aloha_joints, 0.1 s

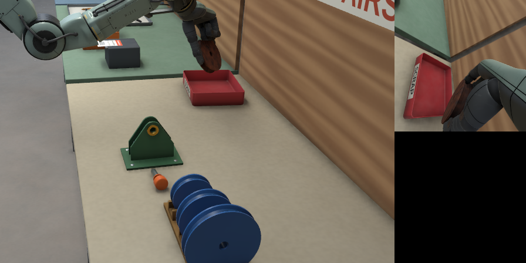R joints 33 33 85 21 -76 -55, 718 -324 167, 20 -31 -93, 94 32 9, 59, tips 21 4 149, 20 110 151, 8 54 76, -14 52 68. Torso joints 747. Base. Camera -402 -1203 589, 70 56 -43, 64 -77 4
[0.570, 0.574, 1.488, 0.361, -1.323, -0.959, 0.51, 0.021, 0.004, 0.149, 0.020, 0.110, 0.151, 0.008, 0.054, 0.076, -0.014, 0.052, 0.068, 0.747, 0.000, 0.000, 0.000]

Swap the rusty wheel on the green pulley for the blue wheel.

[0.534, 0.599, 1.418, 0.362, -1.249, -1.100, 0.38, 0.021, 0.031, 0.148, 0.021, 0.083, 0.151, 0.008, 0.053, 0.076, -0.014, 0.052, 0.068, 0.747, 0.000, 0.000, 0.001]
